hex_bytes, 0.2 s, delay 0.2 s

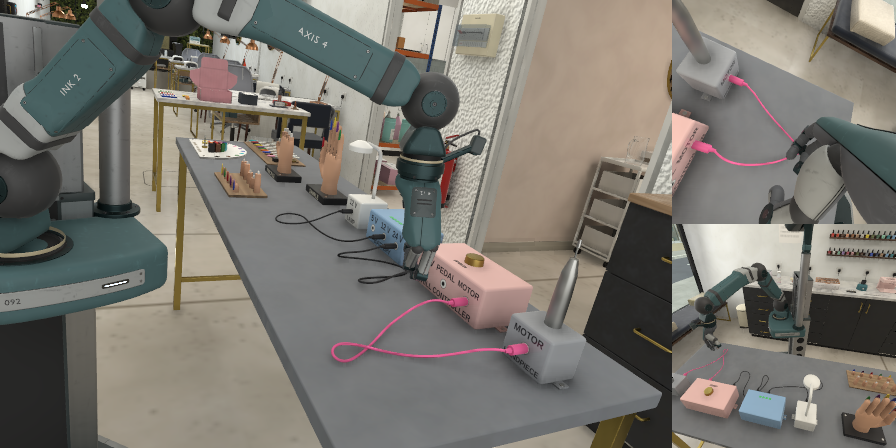R 157 266 685, 3 80 60, 5 60 -80, 25, tips 16 19 106, 16 75 107, 6 44 74. Base. Camera 396, 5 32 95, 99 -14 0

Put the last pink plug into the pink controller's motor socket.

800800800800800800BD2800800800800800800800800800800800800
